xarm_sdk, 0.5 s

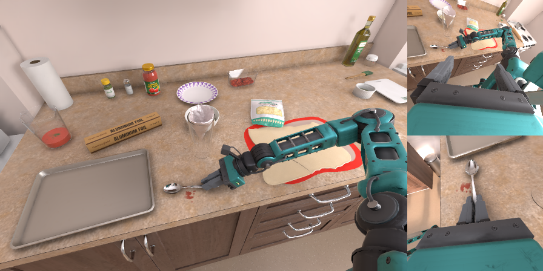R 436 -259 928, 64 52 -57, 63 -78 0, 10. L 271 52 1277, 6 -88 -46, -94 -20 26, 94. Camera 255 41 1499, 38 -60 -70, -85 -52 -1
right.set_servo_cartesian([435.8, -258.7, 928.5, -179.7, -55.1, 38.8])
right.set_gripper_position(89)
left.set_servo_cartesian([270.8, 52.2, 1276.9, 150.4, -57.9, -52.2])
left.set_gripper_position(850)

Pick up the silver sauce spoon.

right.set_servo_cartesian([439.8, -273.6, 1003.3, -178.8, -52.6, 36.0])
right.set_gripper_position(0)
